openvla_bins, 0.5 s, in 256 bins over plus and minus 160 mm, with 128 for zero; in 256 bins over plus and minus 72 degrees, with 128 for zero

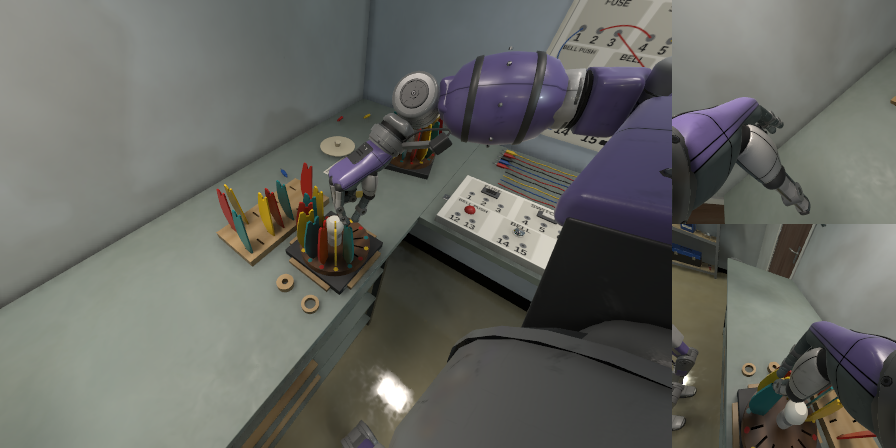R 28 -13 488, -3 78 63, -95 17 -26, 0, tips 16 38 123, 18 57 125, 6 45 63, -10 44 55. L -462 61 139, 0 65 76, 65 58 -49, 96, tips 15 12 123, 21 -106 124, 4 -106 125, -13 -107 122. Base. Head -41 49. Camera 558, 0 -65 -76

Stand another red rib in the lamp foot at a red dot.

113 76 116 132 160 163 5 127 125 129 127 130 128 128 127 133 128 126 135 128 128 128 128 128 128 255 128 128 128 128 128 128 128 128 128 128 128 128 128 128 128 128 128
